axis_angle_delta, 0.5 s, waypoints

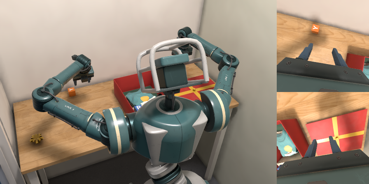R 551 -303 177, 1 1 -100, 9 -100 -1, 41. L 575 278 155, 47 5 -88, 11 -99 0, 65. Base. Camera -678 357 1033, 75 -25 -61, -30 -95 2

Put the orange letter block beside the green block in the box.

right position: 0.0 0.0 0.0
left position: 4.8 5.8 -3.8; rotation: 0.33 -0.95 0.00 1.6
base: 0.0 0.0 0.0
